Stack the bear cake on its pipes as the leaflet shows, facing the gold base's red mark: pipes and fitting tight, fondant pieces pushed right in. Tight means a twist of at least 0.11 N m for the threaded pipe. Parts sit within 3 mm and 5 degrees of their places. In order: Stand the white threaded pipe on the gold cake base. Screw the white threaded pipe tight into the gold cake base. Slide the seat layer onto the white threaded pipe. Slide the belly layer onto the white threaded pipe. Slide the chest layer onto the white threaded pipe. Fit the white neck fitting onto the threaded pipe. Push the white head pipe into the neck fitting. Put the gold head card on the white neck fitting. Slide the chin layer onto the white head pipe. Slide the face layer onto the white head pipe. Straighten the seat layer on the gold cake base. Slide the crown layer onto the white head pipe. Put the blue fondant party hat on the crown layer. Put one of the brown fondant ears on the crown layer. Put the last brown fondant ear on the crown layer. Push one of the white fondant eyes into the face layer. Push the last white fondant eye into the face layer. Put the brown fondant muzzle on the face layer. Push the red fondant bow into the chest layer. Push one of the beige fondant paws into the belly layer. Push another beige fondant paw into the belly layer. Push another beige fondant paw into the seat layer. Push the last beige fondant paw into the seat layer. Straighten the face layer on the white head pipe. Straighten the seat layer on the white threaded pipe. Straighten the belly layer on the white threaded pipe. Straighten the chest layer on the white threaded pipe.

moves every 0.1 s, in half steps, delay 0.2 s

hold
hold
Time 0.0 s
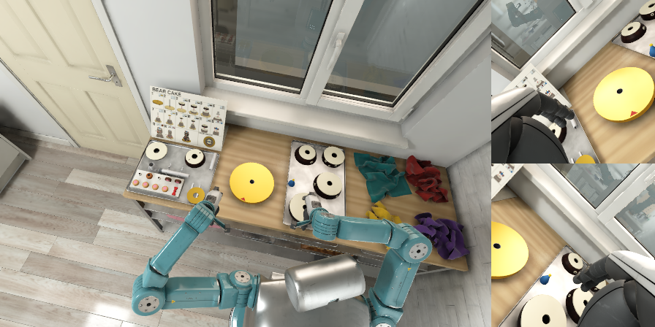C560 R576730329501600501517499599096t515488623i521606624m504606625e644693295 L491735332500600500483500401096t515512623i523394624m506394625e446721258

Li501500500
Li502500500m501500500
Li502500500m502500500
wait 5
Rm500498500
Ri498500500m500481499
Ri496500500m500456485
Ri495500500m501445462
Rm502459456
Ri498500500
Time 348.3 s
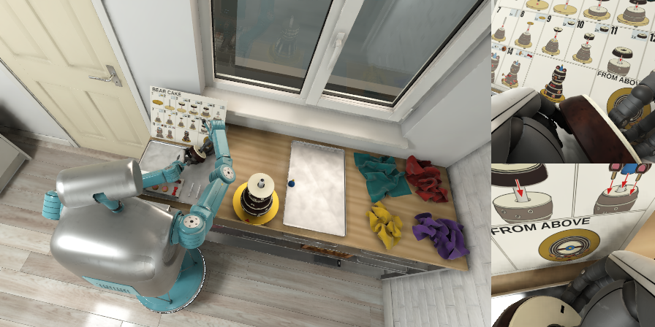C560 R465806438432564464557577530027t515525624i524567625m506567625e495754375 L455808431567564538549500413040t515490624i515416625m506456574e366789370

R497476497498498506500t500497500i500502500m500502500 L502472501
R496474499496498505500t500495500i500506500m500506500 L500470500
R494472498496498505500t500492500i499511500m500511500 L500472500i500500501
R494470498i499511499m500511499 L500472500501500498500
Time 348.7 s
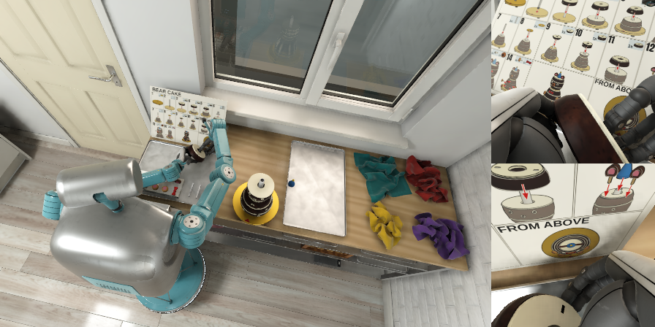C560 R464802437431562462554579530032t514522625i524570626m506569625e496753375 L455804432567563538549501413040t514491624i515415625m506456574e366789371

R497470497503498497500t501496500i499508499m500508499e515488499 L502474501503500491500t502500500e494496504
R499470497507498487500m500504499 L503478499507500486500i500501500
R499468497512500479500i500500499 L500482500512500479500t501496500
R496468499515500476500t500501500i500500501m500502501 L500484500516500474500t501492500i501505500m500500497
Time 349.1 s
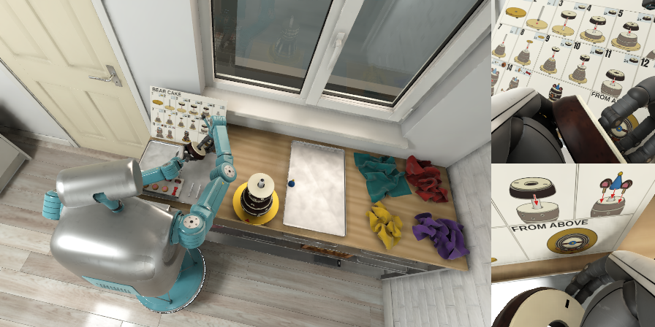C560 R463796437431561461553579530051t515516625i523582625m506581625e497750376 L455798432569561539549500413040t514491624i515415626m506456574e366788372

R496468499514500473500t500507500i500497501m500498501 L500484500516500472500t501490500i501508500
R496468499515500471500t500511499i500495501m500495500 L502484501516500472500t501494500m500500497
R495468496516500472500i500494500 L501484503516500472500t500499500i500502499m500500497
R495468496516500472500t500494500i500497500m500496500e508478503 L502484501515500471500t500503500i500498499m500500497e490510488
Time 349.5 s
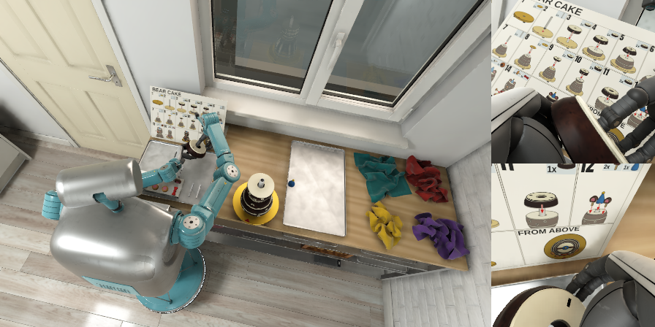C560 R463789437443575468565566538052t515517624i523583625m506584625e500749375 L455794432578544544549500413032t515485624i516420626m506456572e363791369

R495466496514500473500i500498500e506464506 L502482501515500471500t501504500i500497500m500500497
R492460497513500475500e504456508 L502478501515500476500t501504500i500497500
R494448498509500482500e503446510 L502462501511500481500t501503500i500497500
R496434499506500489500m501499500e503434510 L503444499507500486500t501503500m500500501
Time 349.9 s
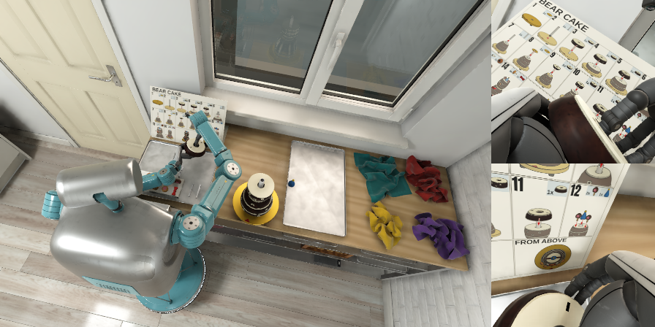C560 R463783436460589478577545544045t515519624i523579626m506579625e502744375 L456789433585521548549500413031t514485624i516421625m506456569e361793366

R500416500502500494500e502418505 L502422501m500500502
R500402500i501500500e500406500 L500402500m500500503
R500394500e492400497 L500394500501500498500
R498394499m499500500e489400490 L500394500i500499500
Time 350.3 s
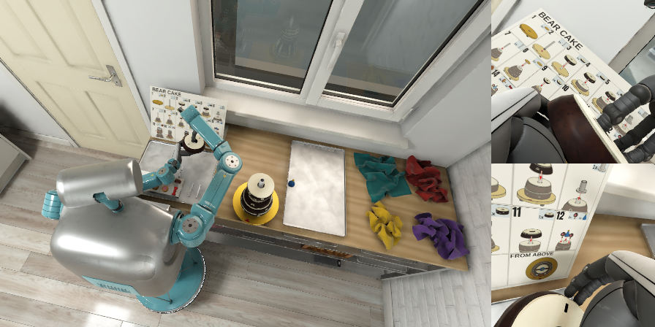C560 R463766436470594483582535546048t515515624i523578626m507578625e502724377 L456774433587509549550500413036t514488624i515418625m506456569e362791368

R498394499e481406487 L500394500
R498394499e474408484 L500394500m500500501e516482521
R499398502e468414482 L500396500t501501500e533458539
R500408500i499500500e467436484 L503404499e521442561
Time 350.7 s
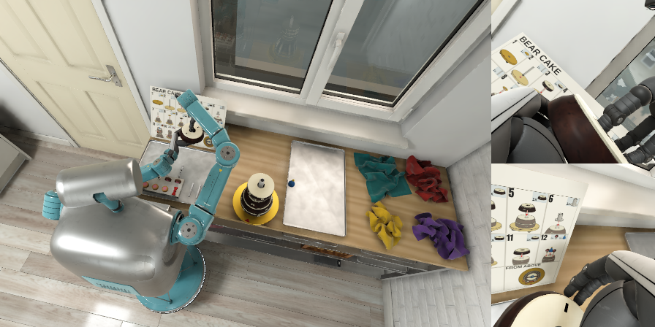C560 R462744436470594482582535546048t515515624i524578626m506578625e498704375 L456752433587508549549500413037t514488624i515418625m506456571e368785375

R500434500e476464491 L502428501e512448551
R499462502e484482496 L499454502e505462534
R500482500 L500478500e500478519
R500494500500498500500m501500500
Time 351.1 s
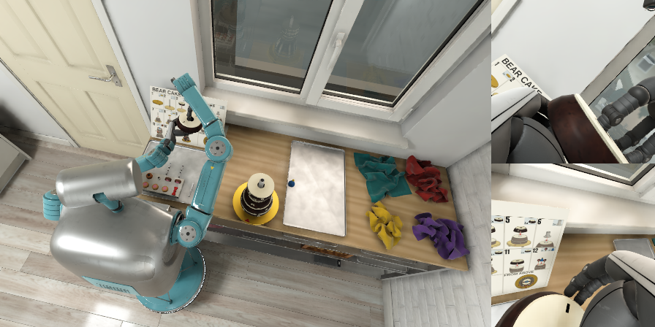C560 R463727436470594482582535546048t515515624i524578626m506579625e492694373 L456734433587508549549500413037t514489624i515417625m506456572e371775385

R500500500 L500500500
hold
B500499499
B500495489
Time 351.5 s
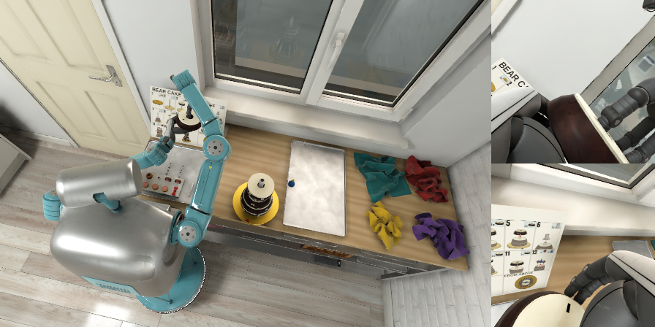C560 R462725436470594482581535547048t515515624i523578626m507579625e492694373 L456732433587508549549500413037t514489624i515417625m506456572e371774386

B500489473
B500482457
Rm499500500 B499477446
B499475442
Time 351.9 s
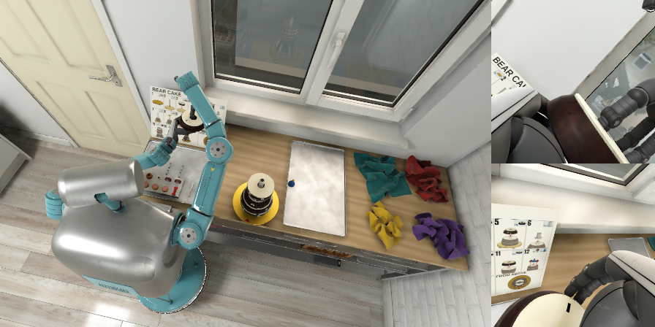C560 R473725433469594484584535542048t515515624i523578626m507579625e502694365 L467732429589508544544499410037t514489624i515417625m506456572e382774388

B500477446
B500482458
B500490475
L495498502500500500500
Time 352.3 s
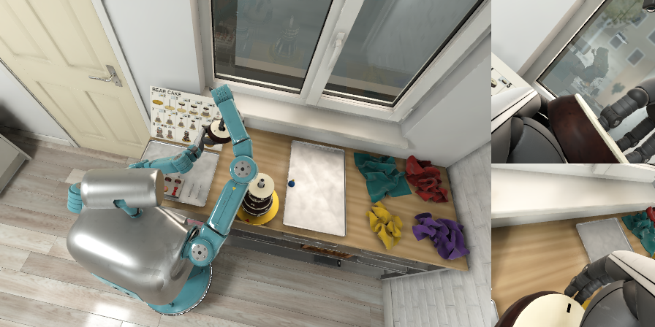C560 R506725417466594490590535527048t515515624i523578626m506579625e522694347 L499732415595508529529500404038t514489624i515417625m506456572e407774389

hold
hold
Rm501499500
hold
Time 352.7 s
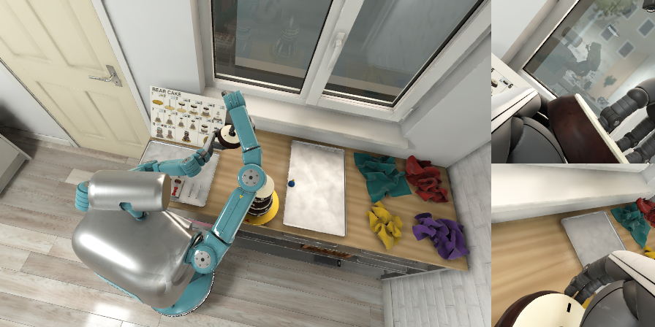C560 R510725414466594490590535525049t515515624i523578626m506579625e523694345 L503732413596508526526500403038t514489624i515417625m506456572e409773389

hold
hold
R508502490500504500500 L507502492500504500500
R517504476500510500500m499500500e524486475 L517504481500510500500
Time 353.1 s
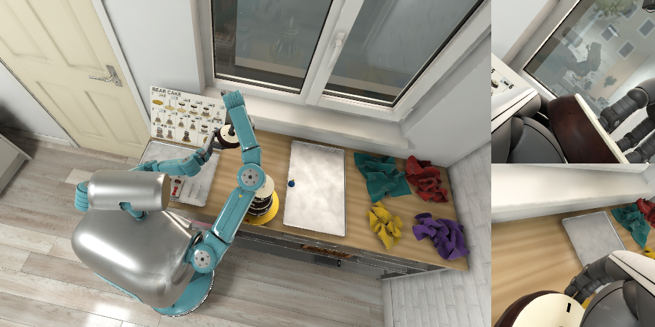C560 R510725415466594490590535525048t515515624i523578626m507579625e523694346 L503732413596509526526500403038t514489624i515417625m506456572e408773389

R533508455500520500500e541472451 L532508463500522500500
R547510434500530500500e551464433 L544510448500530500500
R553512423500534500500e557476431 L551514440500534500500
R553512423500536500500e550482431 L554514439500536500500e503486510
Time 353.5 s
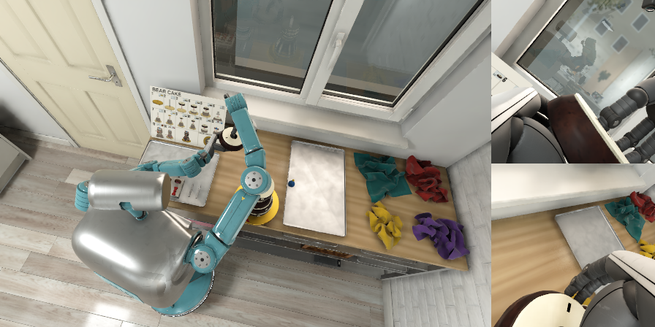C560 R514726410466594493592535518048t515515624i523578626m506579625e528691340 L507733408598508518518500402038t514489624i515417625m506456572e409774388

R553514423498538499500e544486431 L554514439500538500500e501474520
R552514421498538499500e542492430 L552514438500538500500e505478515
R549514422498536499500m501499500 L552514438500538500500e510480512
R546514425498534499500 L551514440499536497500e512466519
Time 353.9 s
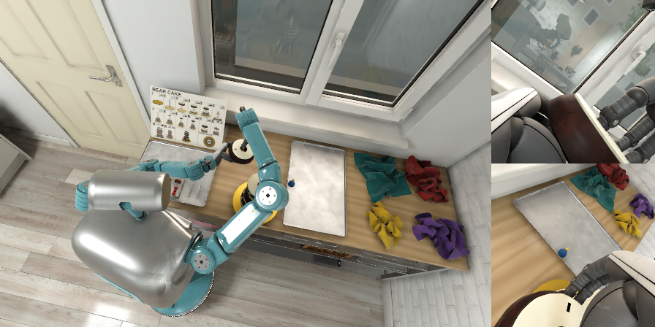C560 R525729394465594503593535492049t515515624i523578626m506579625e539686325 L519736394599508492492500400038t514489624i515417625m506456572e410771390

R545512429498534499500 L550512444499536497500e512450526
R545512429498534499500 L548512443500536500500e517442525
R543512428499534497500 L549514441500534500500e525440520
R541514434498532499500m499500500 L547514447500532500500e529442513
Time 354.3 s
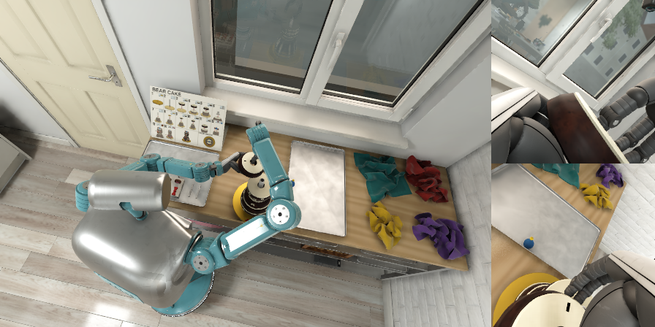C560 R536732377468594512588534468048t515515624i523578626m507579625e548687310 L530739380594507465465500406038t514489624i515417625m506456572e413764393

R530510451498524499500 L535510462500524500500e524460504
R517506470498516499500 L519504477499516502500e515480499
R507502487 L508502490e507492498
Le503496499
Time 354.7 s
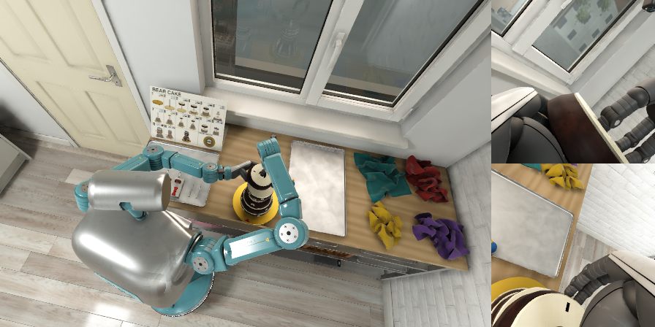C560 R544735364472594518579534449048t515515624i523578626m506579625e553691299 L539742368584506445445500416038t514489624i515417625m506456572e418754396

R500500500
hold
hold
hold
L498498499
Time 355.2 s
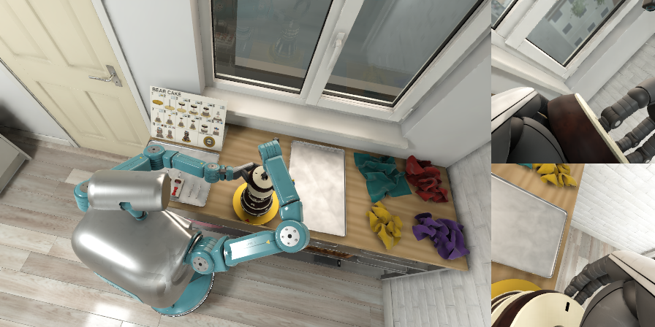C560 R545735362472594519577533446048t515515624i523578626m506579625e553692297 L540742367582507443443499418038t514489624i515417625m506456572e419753395

hold
hold
L500500500
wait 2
R501504503501504498500 L502504501501504498500
R501508503499506497500 L505510504499506496500
R501516503496506494500 L504518506496506494500
R501520504494506494500 L505522504494506494500
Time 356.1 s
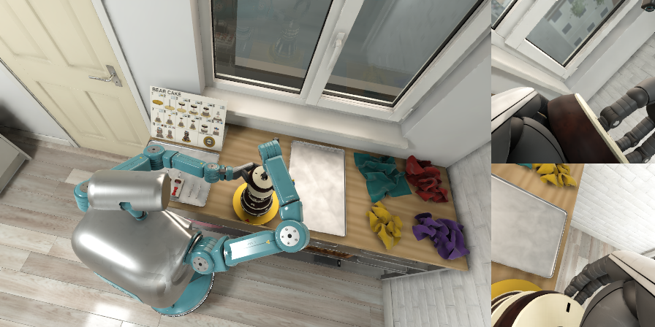C560 R545736363473594519577533445048t515515624i523578626m506579625e553692298 L540743367581506441441500419038t514489624i515417625m506456572e419754395

R499518504493504491500 L504522501494504492500
R497514503493502489500 L503522499493502491500
R495512502494500492500 L501516498493500491500
R497508501494500494500m501500500 L500510500494500492500
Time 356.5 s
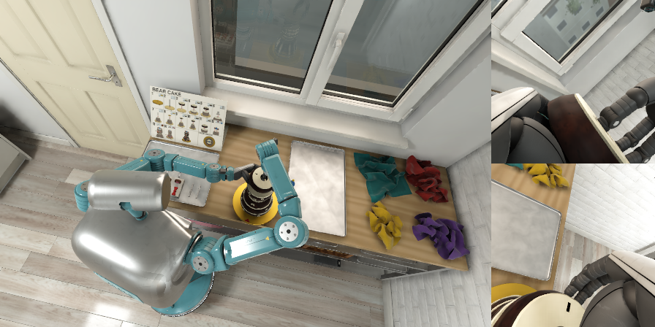C560 R546739363478596516576527441048t515515624i523578626m506579625e553691300 L541746367579500438438500421038t514489624i515417625m506456572e418759393

L500506500
hold
R500500500
hold
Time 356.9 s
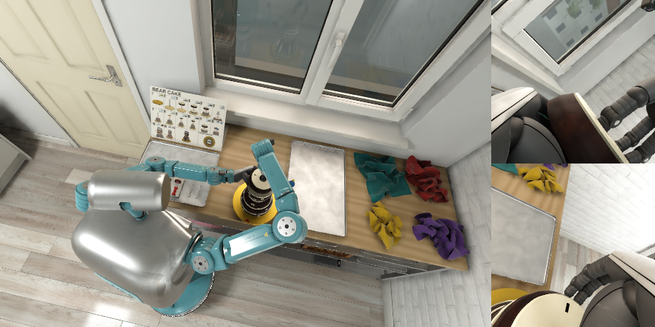C560 R545741364483598513577521440048t515515624i523578626m507579625e552691303 L541749367578494438438500421038t514489624i515417625m506456572e418766388

Rt500497500i500503500m500502500
R501498498506500506500t500496500i500504500m499504500
R502496494512500513500 L498498499
R505496491518500521500m500502500 L497498497
R505496491522500527500t500501500i500499500m500499500 L498500495
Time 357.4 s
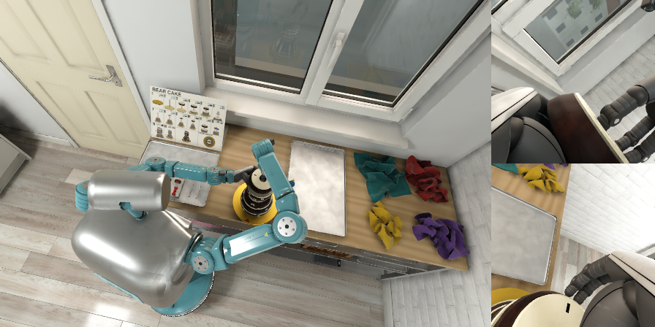C560 R545741364482597514577523440052t515513624i523580626m507580625e552691302 L541749367579494438438500421038t514489624i515417625m506456572e418766388

R505496491523500530500t500501500
R506498489524502528500 L499500497
R507502492522502527500
R509506493520500526500 L498500499499502497500
